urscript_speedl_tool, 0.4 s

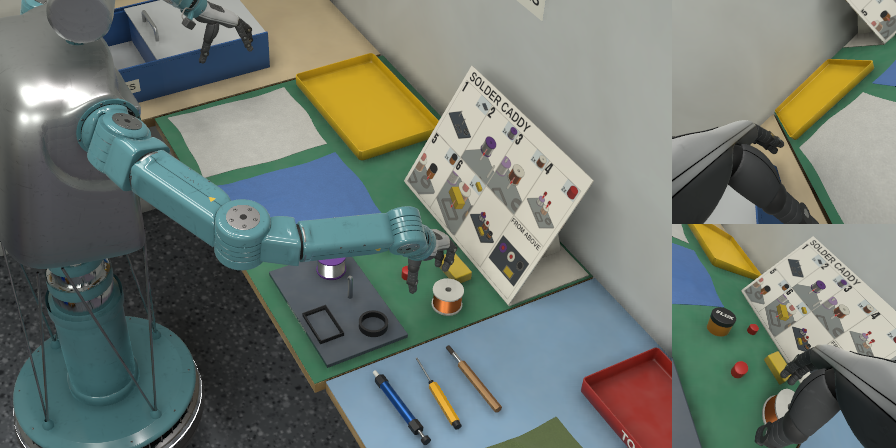R 171 1402 1398, -1 100 0, 66 1 75, 71, tips 15 4 124, 21 90 126, 4 90 126. L -262 1325 2057, 0 100 0, -88 0 -47, 96, tips 15 12 123, 21 -106 124, 4 -106 125. Base. Camera 1475, 0 67 74, 100 0 0

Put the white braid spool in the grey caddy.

speedl(in_tool([-0.007, 0.003, 0.003, -0.01, 0.01, 0.02]), a=5) # right
rq_move(65) # right
set_thumb([0.000, 0.000, 0.000]) # right
set_index([0.000, 0.000, 0.000]) # right
set_middle([0.000, 0.000, 0.000]) # right
speedl(in_tool([0.000, 0.000, 0.000, 0.00, 0.00, 0.00]), a=5) # left
rq_move(0) # left
set_thumb([0.000, 0.000, 0.000]) # left
set_index([0.000, 0.000, 0.000]) # left
set_middle([0.000, 0.000, 0.000]) # left
set_base([0.000, 0.000, 0.000])
